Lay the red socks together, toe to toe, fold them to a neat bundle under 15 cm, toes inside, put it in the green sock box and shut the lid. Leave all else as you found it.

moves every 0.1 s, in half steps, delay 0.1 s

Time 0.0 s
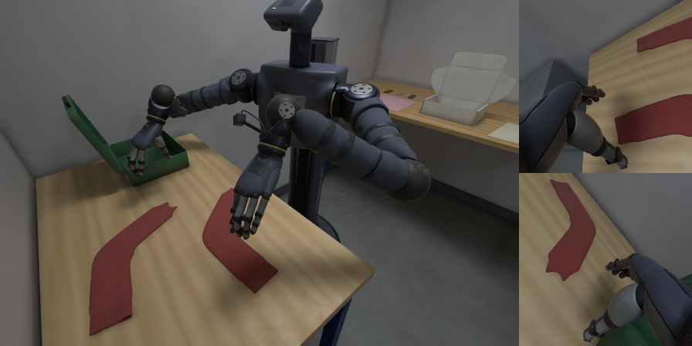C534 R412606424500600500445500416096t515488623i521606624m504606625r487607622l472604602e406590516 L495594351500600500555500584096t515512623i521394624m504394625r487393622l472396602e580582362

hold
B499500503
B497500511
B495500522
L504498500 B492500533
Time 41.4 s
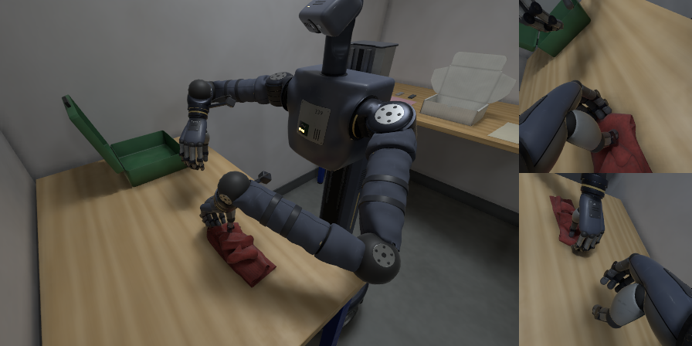C534 R453603420500600499487499401036t515522624i521572626m504572625r488573622l473575609e444575521 L474631378502600497562497422023t516474624i521435625m504436625r488434622l473430610e554604327

L504510494i500505500m500505500r500505500l500505500
L504510494t499495500i500505500m500505500r500505500l500505500
L504510494t499494500i500505500m500506500r500505500l500506500
L504510494t499494500i500505500m500506500r500505500l500506500
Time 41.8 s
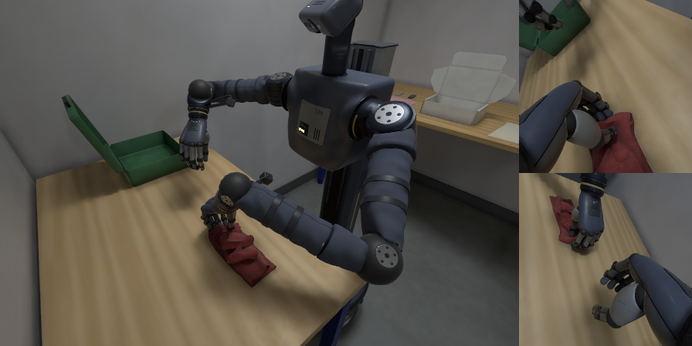C534 R453603420500600499487499401036t515522624i521572626m504572625r488573622l473575609e444575521 L474631377501600497562497422014t516469625i521441626m504440626r487440622l473436610e556604327

L506510494t499496500i500506500m500507499r500506500l500506500
L506510494t499500500i500506500m500508499r500506500l500506500
L506510492t499500499i500507499m500508498r500506499l500506499
L506510492i500508498m501502498r500506499l500506499
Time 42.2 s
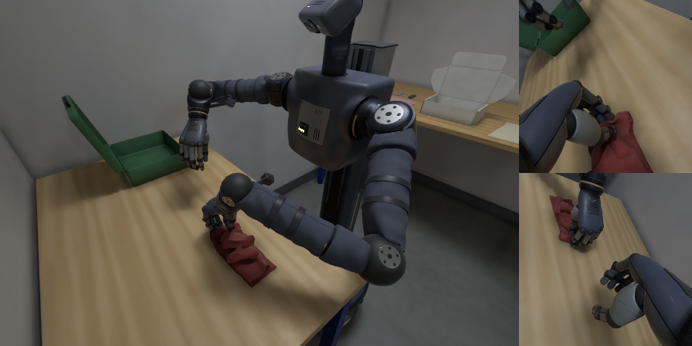C534 R453603420500600499487499401036t515522624i521572626m504572625r488573622l473575609e444575521 L475631376501600498562497422008t516468625i521447626m503445627r487446622l472444609e557604326

L506512492t500495499i500503499m501504498r500507500l500507500
Lt501481495i499508497m501507497
Lt503469488i498515493m501511496
L502510496t504462481i498520490m501512494
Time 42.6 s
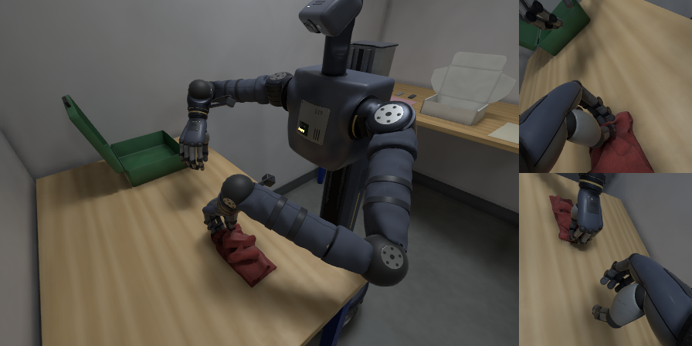C534 R453603420500600499487499401036t515522624i521572626m504572625r488573622l473575609e444575521 L475631376501600498562498422001t516464624i520448626m504448626r487452623l472451610e557604326

Li499521489m500512493
Li500522490m500512494
Li499523489
Lt504467482
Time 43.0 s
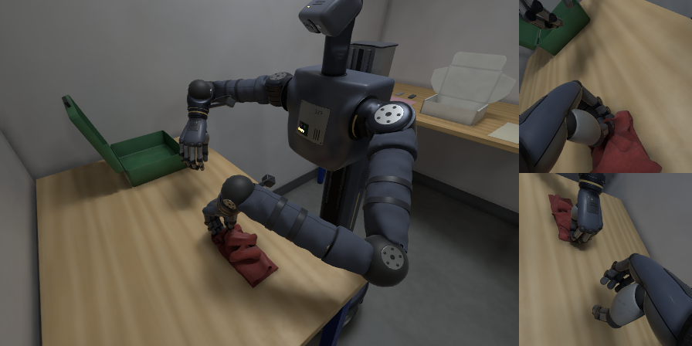C534 R453603420500600499487499401036t515522624i521572626m504572625r488573622l473575609e444575521 L475631375501600498562498422000t516460623i520447626m503450625r487453622l472451609e557604326

Lt504466482i498524489m501511495
hold
hold
Lt504465482i497525488m503511495
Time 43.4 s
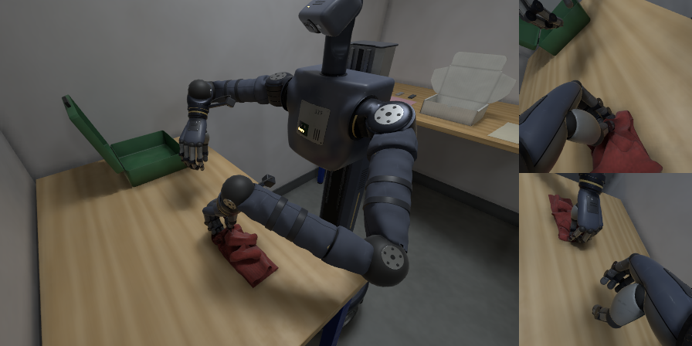C534 R453603420500600499487499401036t515522624i521572626m504572625r488573622l473575609e444575521 L475631375501600498562498422000t516460623i522447626m502451625r487453622l472451609e557604326

L500496498
L506484494t504465481m503512494
L511470487500500498500
L517450479
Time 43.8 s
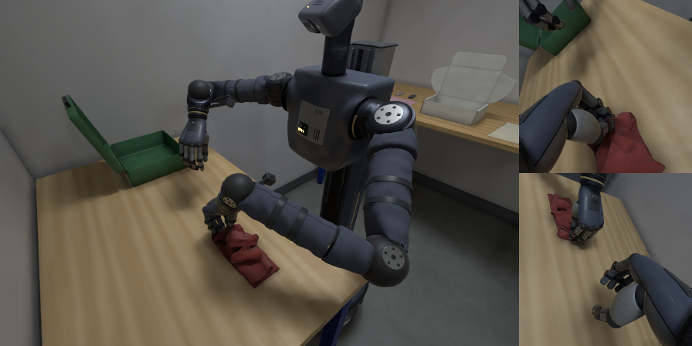C534 R453603420500600499487499401036t515522624i521572626m504572625r488573622l473575609e444575521 L476628374502600498562497422000t516459624i521446627m502452626r487453622l472451609e558602325

L518436473i497526487
L522434467500502498500
L526440460
L531452454
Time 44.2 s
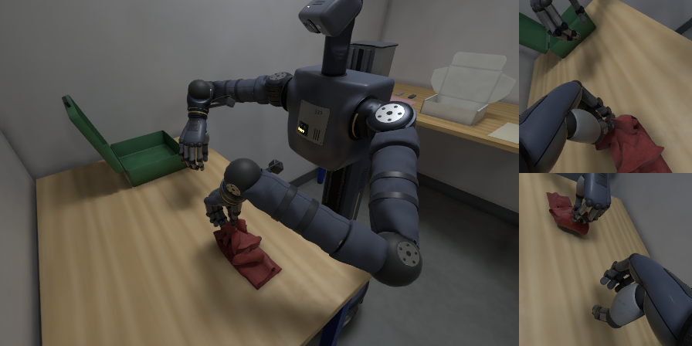C534 R453603420500600499487499401036t515522624i521572626m504572625r488573622l473575609e444575521 L481614367502600498561497421000t516459623i522446627m502452626r487453622l472451609e560595321

L537464448
L541478442
L541496440
L541518442
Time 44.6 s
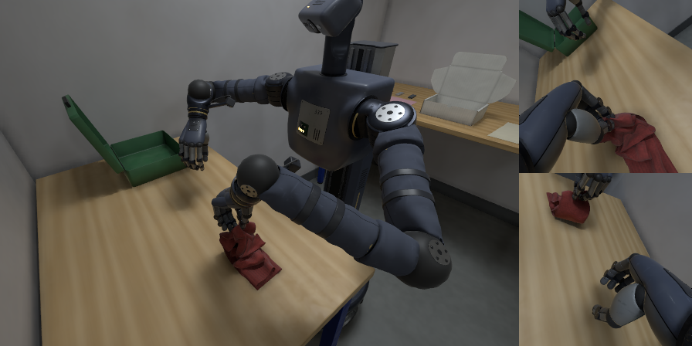C534 R453603420500600499487499401036t515522624i521572626m504572625r488573622l473575609e444575521 L490609355502600498561497421000t516459623i522446627m502452626r487453622l472451609e570592318

L537534446
L530550456
L522560465
L517560475
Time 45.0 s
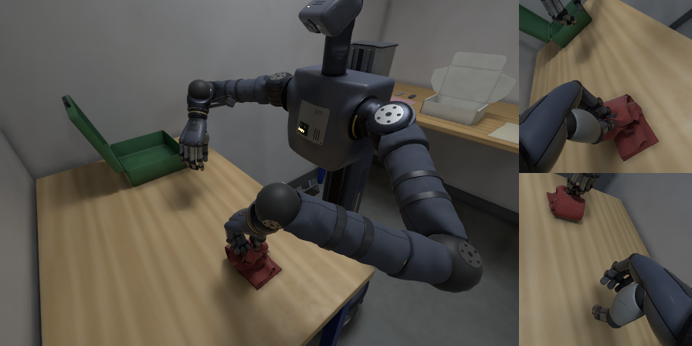C534 R453603420500600499487499401036t515522624i521572626m504572625r488573622l473575609e444575521 L496619345503600498561497421000t516459623i522446627m502452626r487453622l472451609e581594318

L511548483
L506526492
hold
hold
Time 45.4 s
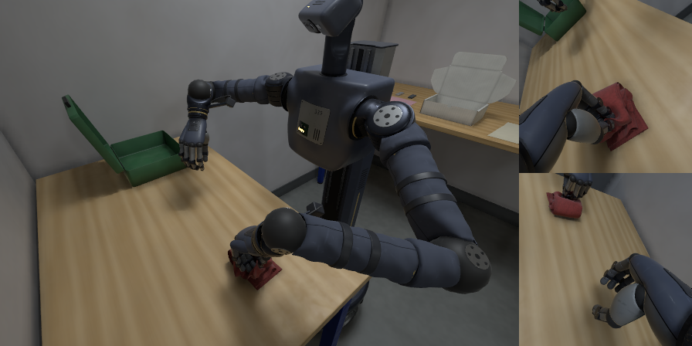C534 R453603420500600499487499401036t515522624i521572626m504572625r488573622l473575609e444575521 L498626343503600498561496421000t516459623i522446627m502452626r487453622l472451609e585596318

hold
L500502500
R500500500
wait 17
L511496509
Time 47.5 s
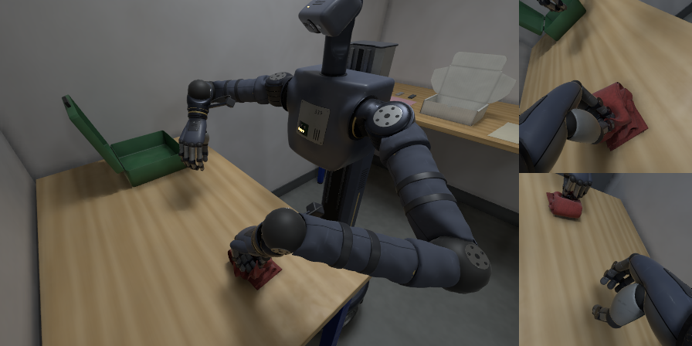C534 R453603420500600499487499401036t515522624i521572626m504572625r488573622l473575609e444575521 L498626343503600498561496421000t516459623i522446627m502452626r487453622l472451609e585596318

L519494515
L515496511
hold
hold
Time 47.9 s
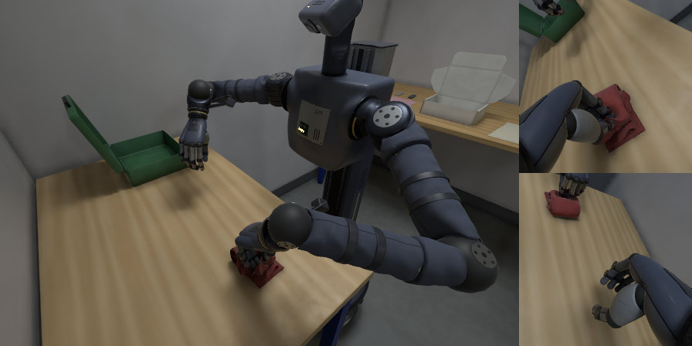C534 R453603420500600499487499401036t515522624i521572626m504572625r488573622l473575609e444575521 L500625345503600498561496421000t516459623i522446627m502452626r487453622l472451609e587595318

hold
hold
hold
hold
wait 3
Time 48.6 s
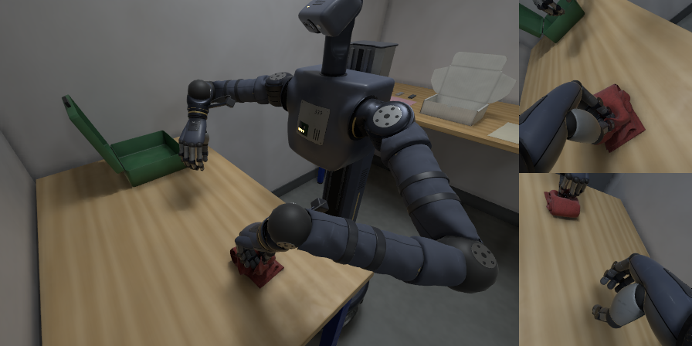C534 R453603420500600499487499401036t515522624i521572626m504572625r488573622l473575609e444575521 L500625345503600498561496421000t516459623i522446627m502452626r487453622l472451609e587595318

hold
Rt500499500 L502500500
Rt500491500i500509500m500509500r500509500l500508500 L506498494t503472485i497522490m503507495r500497500l499497500
R502500498500502500500t500483500i500517500m500517500r500517500l500514500 L509494489t501492495i499502498m502494499r500490501l497489501
R507500488500506500500t500477500i500523500m500520501r500518500l500519498 L511492487t499513500i499487499m501484500r499480501l499480501
R516500473500510500500t501478500i500521500m500524500r500525499l500519494 L511490487t499521502i499483499m500482500r500480501l501479500
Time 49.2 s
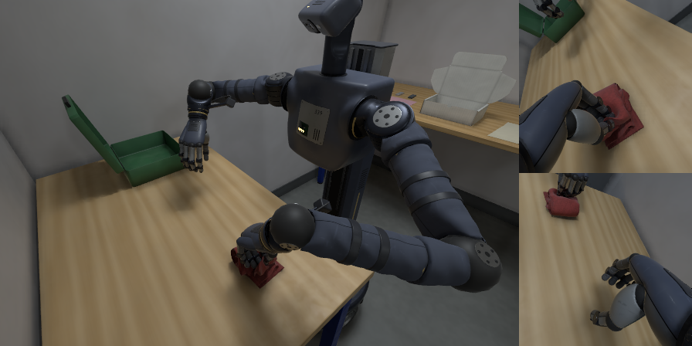C534 R454603419500600499485499401069t515505625i521590626m504588626r488588622l472590609e444576519 L502624343503600498561496421001t516459622i521443626m504445625r487443623l470440610e589594318

R529500450500516500500t500482499i500514499m500518500 L507474490t499523502i499482498m500485499r501488499l502487499
R538502430500524500500i500508498l500507496 L506456492500498500500t499511501i500491500m500490500r501492499l502493499
R545502417500530500500l499506497 L515442481500488500500t500503500i500498500e518468491
R551500411500532500500l499506497 L528438468500476500500t500499500
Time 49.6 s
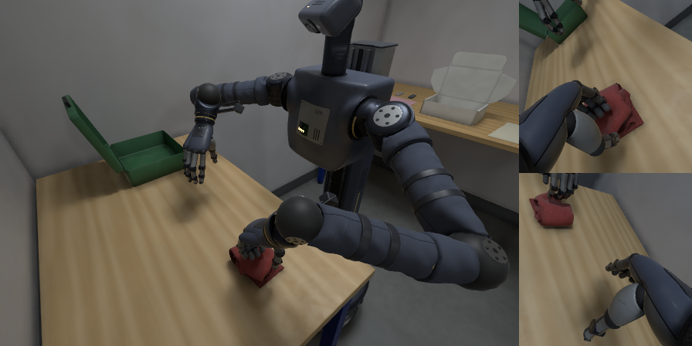C534 R461603405500600500469500405096t515488623i521602625m504606626r488606621l473600604e439577501 L504616340503600498564496423037t515480624i521427625m504428625r488428622l473425609e590590317

R553498409498532500500 L539448456500468502500
R553500409498532502500 L545466449502466502500
R553502411498532502500 L547476447502464502500
R551502409498532500500 L545476447500464502500
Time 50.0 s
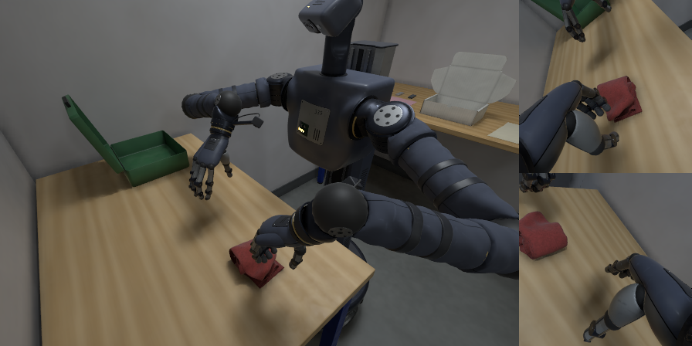C534 R472603385499600499447499415096t515488623i521601626m504606626r488607621l472605602e439576471 L513607330502600499581498442036t515479624i521428625m504428625r488427622l473425609e605581317

R551502409500532500500 L547476449500464500500
R553502411500532502500e547458379 L547476449500464500500
R553504411498530502500e552438393 L547476447500462502500e566438524
R551510413498528502500e560450402 L547474447500462502500e562432528
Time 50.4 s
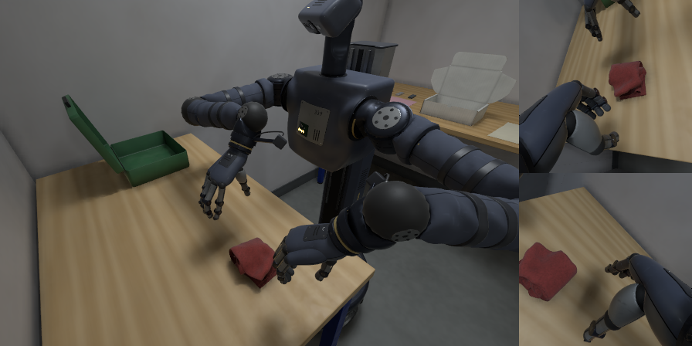C534 R483604366499600499429499430096t515488623i521601626m504606626r488607621l472605602e449568445 L523602318501600500594499466036t515479624i521428625m504428625r488427622l473425609e620570321

R550524423498522500500e561468416 L545476449500464502500
R546538433498514500500e556488433 L543478449500466502500
R533536452 L537480456500470502500
R522528471 L530484466500476500500
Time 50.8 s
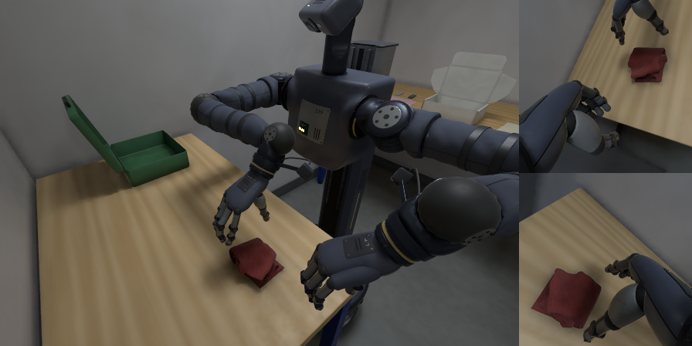C534 R493611351498600499421498439096t515488623i521601626m504606626r488607621l472605602e461564430 L532597307500600500600500491036t515479624i521428625m504428625r488427622l473425609e630556328

R509518487 L521490479500484500500
L511494489500490500500
R500500500 L504496496
hold
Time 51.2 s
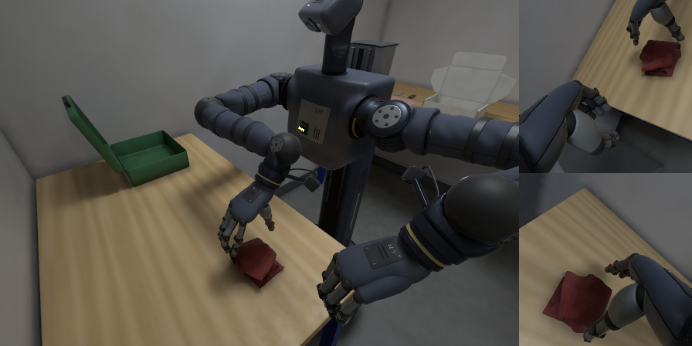C534 R494613349498600499421498438096t515488623i521601626m504606626r488607621l472605602e463565428 L535595304500600500600500500036t515479624i521428625m504428625r488427622l473425609e633553331

hold
hold
R502518496
R505536490
R506548492
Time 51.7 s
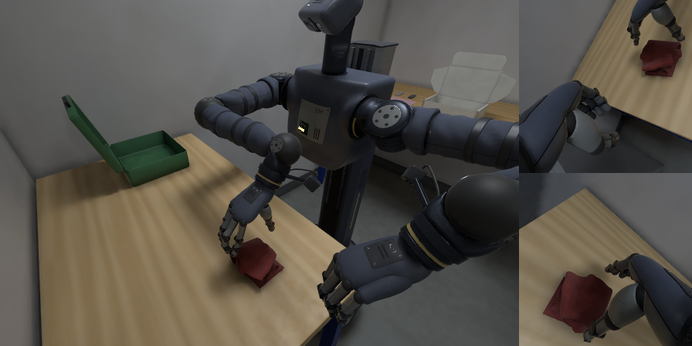C534 R495615348498600498421498438096t515488623i521601626m504606626r488607621l472605602e464567427 L535595304500600500600500500036t515479624i521428625m504428625r488427622l473425609e633553331

R502552496
R500554498500498500500 L500500500
R500552500e504542500
R500544500e504554504
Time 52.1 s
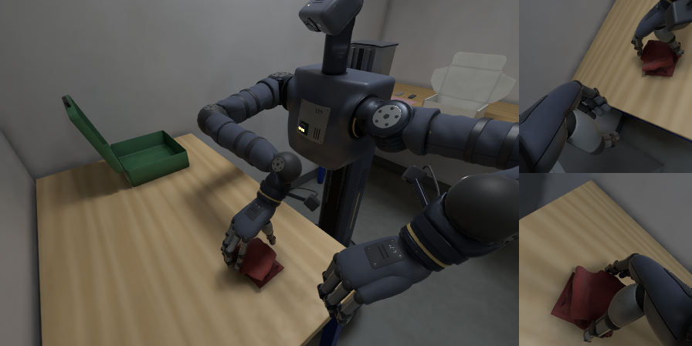C534 R495627347498600499422498438096t515488623i521601626m504606626r488607621l472605602e465574427 L535595304500600500600500500036t515479624i521428625m504428625r488427622l473425609e633554331

R500534502e504544504
R500516502
R500506502
hold
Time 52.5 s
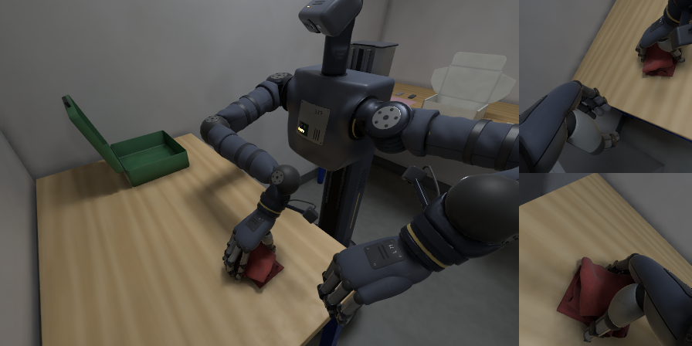C534 R495632348498600499422498438096t515488623i521601626m504606626r488607621l472605602e465579428 L535595304500600500600500500036t515479624i521428625m504428625r488427622l473425609e633554330

hold
Rm500500499
hold
Rt500514502i501505498m500496500
Rt498508502i501492502m500484501
Rt498501500i502484503m500484501
Rt499501500i501484503m499487501
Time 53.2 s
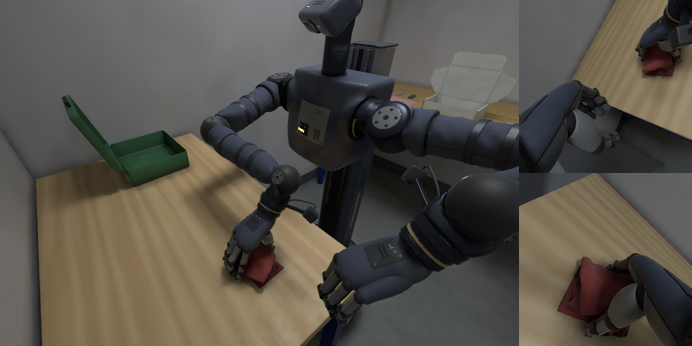C534 R495632348499600499422498438086t514494624i521595627m504596626r488607621l472605602e465579428 L535595304500600500600500500036t515479624i521428625m504428625r488427622l473425609e633554331

Rt498516500i501484502m499489502
Rt497517500i500507499m500497500
Rt498512500i499507499m501493499
Ri499501499m501486498
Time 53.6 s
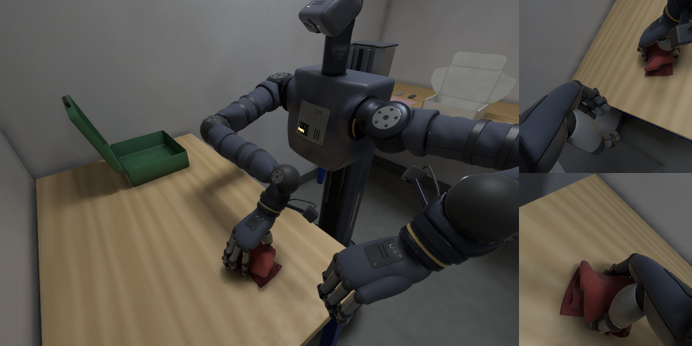C534 R495632347498600498422497438065t511507624i522587629m503587627r488607621l472605602e465579428 L535595304500600500600500500036t515479624i521428625m504428625r488427622l473425609e633554330

Rt499502500i500484501
Rt498502499i501483500
Rt497503499i501483500
Rt499502500i500484499
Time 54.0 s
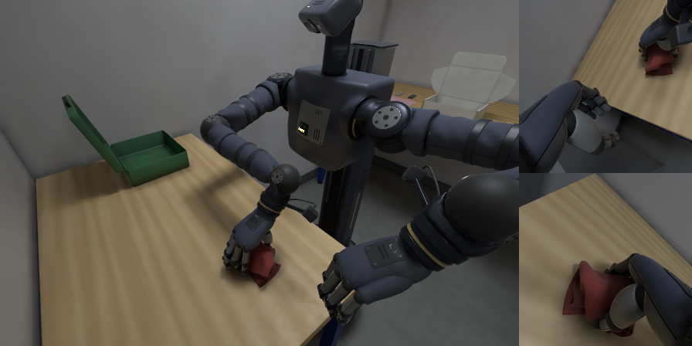C534 R495632347498600498422497438053t510509624i523579629m504574625r488607621l472605602e465579428 L535595304500600500600500500036t515479624i521428625m504428625r488427622l473425609e633554330

Rt502501500i499484498
Ri498484497
Ri498485497
Rt501501500i498487496
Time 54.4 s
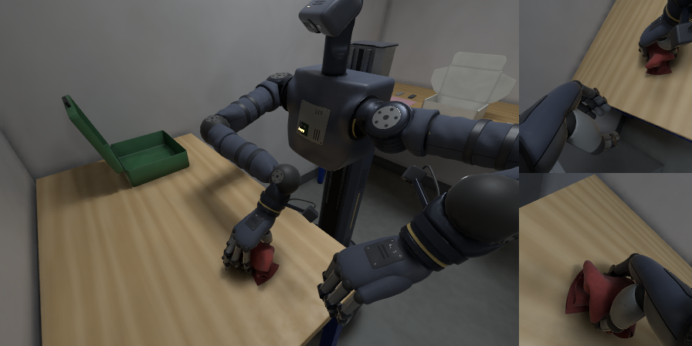C534 R495632347498600498422497438044t511509624i522564628m504573625r488607621l472605602e465579428 L535595304500600500600500500036t515479624i521428625m504428625r488427622l473425609e633554330

Ri498492497
R502502502i498499498
R500500500i500502499
Ri501503500
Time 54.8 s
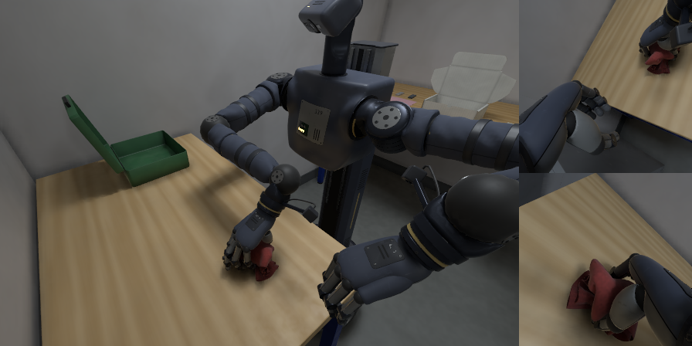C534 R495632347499600499422498438040t511510624i519558625m504573625r488607621l472605602e465579428 L535595304500600500600500500036t515479624i521428625m504428625r488427622l473425609e633554331

Ri501502501
Ri501502501
Rt501504499
Rt501506498
Rt503508501m500491500
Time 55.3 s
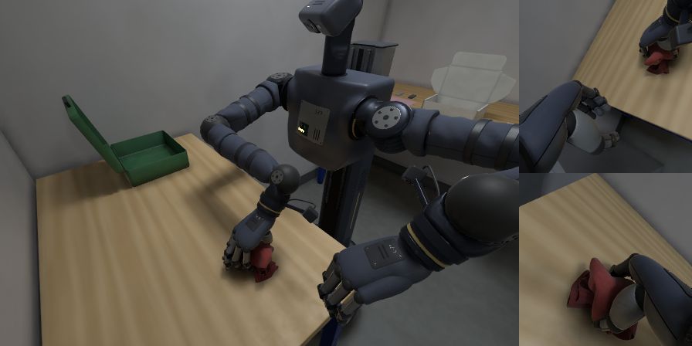C534 R495632347498600499422498438039t512513623i521561625m504573625r488607621l472605602e465579428 L535595304500600500600500500036t515479624i521428625m504428625r488427622l473425609e633554331

Rt503518502m500492501
Rt502517502m500491501
Rt503522499m500494500
Rt504527495
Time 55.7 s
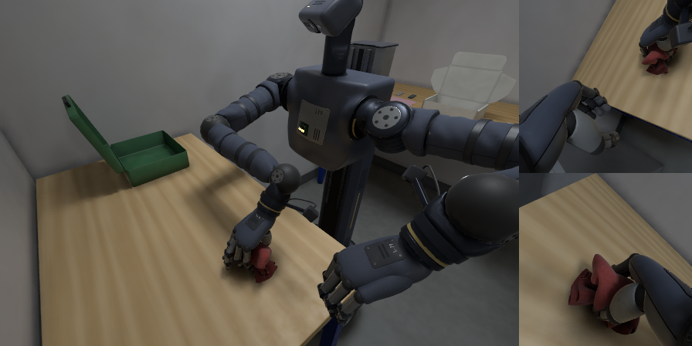C534 R495632347499600499422498438019t514529625i521562626m504564626r488607621l472605602e465579428 L535595304500600500600500500036t515479624i521428625m504428625r488427622l473425609e633554331

Rt504529492
Rt502515495
Rt500499499m500496498
Rt499493501i500495499m500492497
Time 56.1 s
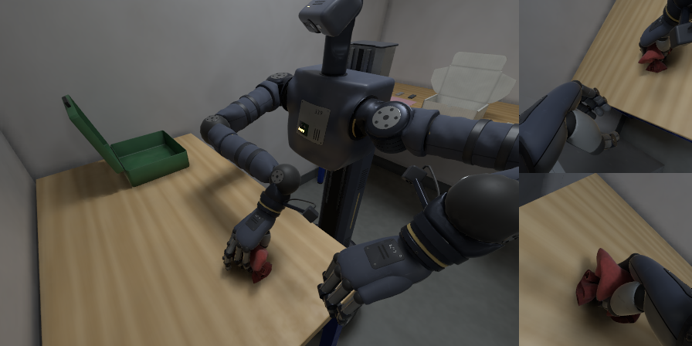C534 R495632347498600499422498438009t516540623i521565626m504564626r488607621l472605602e465579428 L535595304500600500600500500036t515479624i521428625m504428625r488427622l473425609e633554331

R500500500t499493501
Rt499496500m500497499
Rt498495500m500501500
Rt499498499
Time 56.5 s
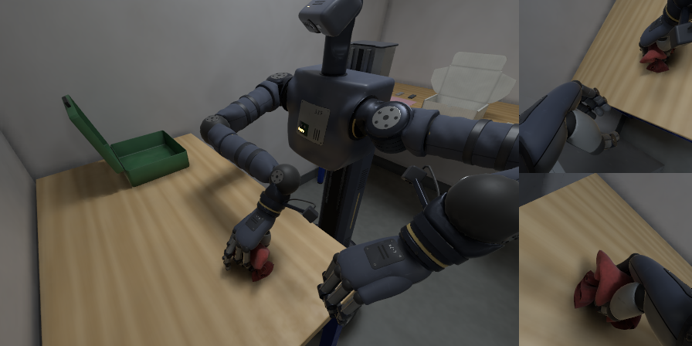C534 R495632347498600499422498438014t515532624i521561625m504560625r488607621l472605602e465579428 L535595304500600500600500500036t515479624i521428625m504428625r488427622l473425609e633554330

Rt499500500
Rt500503500
R500494500
R500476502t501506499
R496452504t500502500
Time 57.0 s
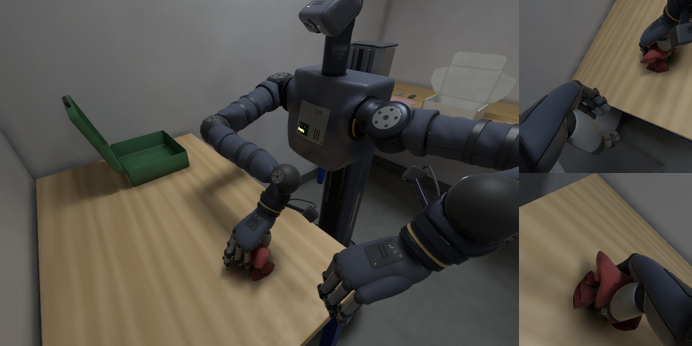C534 R495631347498600499422498438014t515532624i521561625m504561625r488607621l472605602e465578428 L535595304500600500600500500036t515479624i521428625m504428625r488427622l473425609e633554330

R491428511
R483414519
R477422525e473438520
R477440525t500501500e475442523
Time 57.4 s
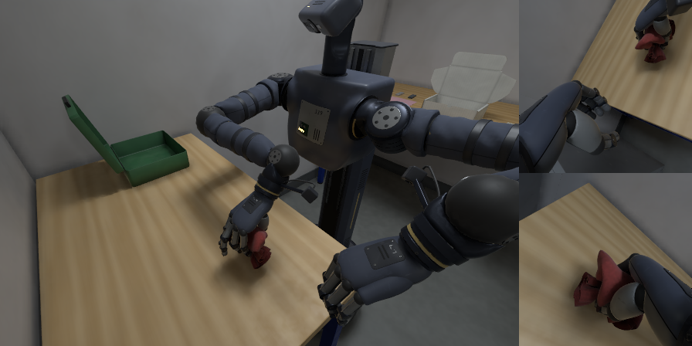C534 R493615350498600498422498438014t515532625i521561625m504561625r488607621l472605602e461567430 L535595304500600500600500500036t515479624i521428625m504428625r488427622l473425609e633554330

R485466517e487472513
Re496492504 Le500494500
hold
hold
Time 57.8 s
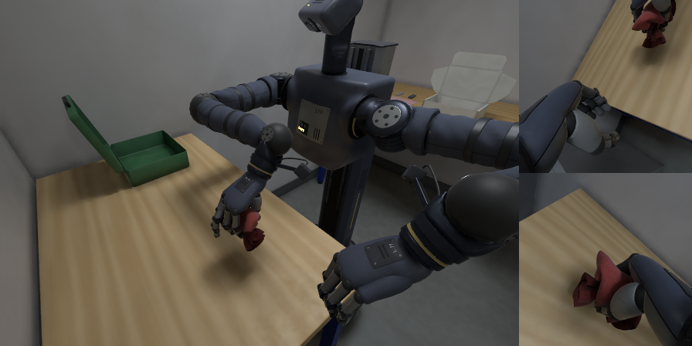C534 R490610353498600499422498438014t515532625i521561625m504561625r488607621l472605602e459564432 L535596304500600500600500500036t515479624i521428625m504428625r488427622l473425609e633554330

hold
hold
hold
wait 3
R481494521
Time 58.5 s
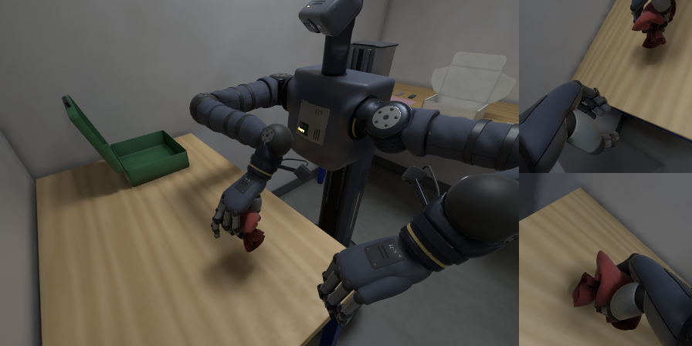C534 R490610353498600499422498438014t515532625i521561625m504561625r488607621l472605602e459564432 L535595304500600500600500500036t515479624i521428625m504428625r488427622l473425609e633554330

R461488544
R442482566
R432478578
R429478582e445496593
